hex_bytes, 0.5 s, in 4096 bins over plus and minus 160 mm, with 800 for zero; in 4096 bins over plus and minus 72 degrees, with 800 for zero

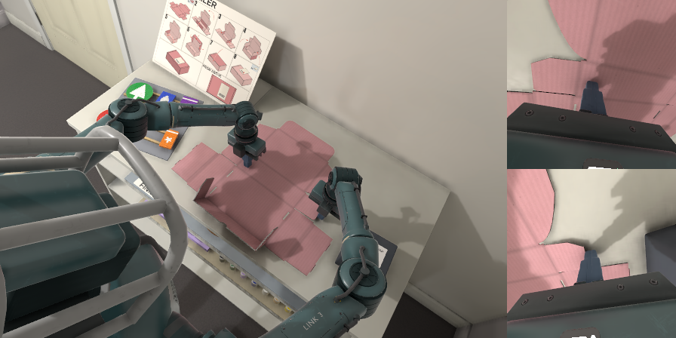R 291 949 437, 0 100 0, 78 0 -62, 0. L 69 953 609, 11 99 -9, 77 -14 -62, 0. Base. Camera 968, 8 85 52, 100 -9 0

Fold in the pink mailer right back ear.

7FF74565F800800800FE2800800800800800800FE5800800800
